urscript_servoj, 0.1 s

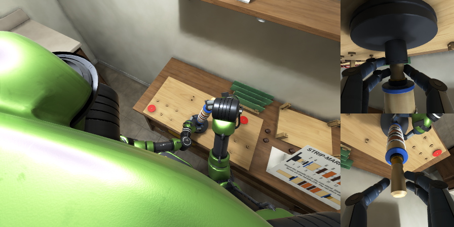R joints -36 3 137 -35 -100 -107, 463 -5 367, 37 37 -85, -71 71 0, 28, tips 0 -23 145, 12 22 146, -12 23 147. L joints -50 -14 86 -83 -62 -13, 461 3 83, 80 -37 -47, 50 85 17, 25, tips 0 19 145, 12 -28 146, -12 -17 145. Torso joints 759. Base. Camera 83 30 931, 35 20 -91, 50 -87 0
servoj([-0.6304, 0.0575, 2.3893, -0.6192, -1.7527, -1.8618]) # right
rq_move(198) # right
set_thumb([0.000, -0.023, 0.145]) # right
set_index([0.012, 0.022, 0.146]) # right
set_middle([-0.012, 0.023, 0.147]) # right
servoj([-0.8660, -0.2516, 1.5010, -1.4507, -1.0895, -0.2211]) # left
rq_move(205) # left
set_thumb([0.000, 0.019, 0.145]) # left
set_index([0.012, -0.028, 0.146]) # left
set_middle([-0.012, -0.017, 0.145]) # left
set_torso([0.759])
set_base([0.000, 0.000, 0.0000])

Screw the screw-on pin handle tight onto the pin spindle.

servoj([-0.3444, 0.0749, 2.3631, 0.0674, -1.5722, -2.4151]) # right
rq_move(193) # right
set_thumb([0.000, -0.024, 0.145]) # right
set_index([0.012, 0.024, 0.146]) # right
servoj([-0.8639, -0.2518, 1.4999, -1.4546, -1.0886, -0.2188]) # left
rq_move(235) # left
set_thumb([0.000, -0.005, 0.134]) # left
set_index([0.012, -0.006, 0.139]) # left
set_middle([-0.012, 0.008, 0.133]) # left
set_base([0.000, 0.000, 0.0003])
